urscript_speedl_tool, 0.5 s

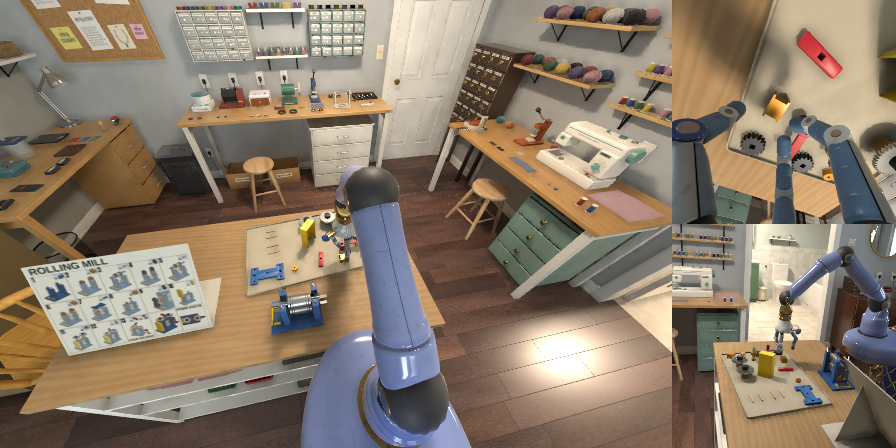R 30 703 562, 0 100 0, -21 0 98, 42, tips 0 -56 146, 14 7 147, -13 8 147. Base. Camera 784, 0 72 70, 100 0 0

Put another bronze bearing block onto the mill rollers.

speedl(in_tool([0.000, 0.002, 0.007, 0.00, 0.00, 0.02]), a=5)
rq_move(183)
set_thumb([0.000, 0.024, 0.000])
set_index([0.006, 0.002, 0.000])
set_middle([-0.005, 0.003, 0.001])
set_base([0.000, 0.000, 0.000])
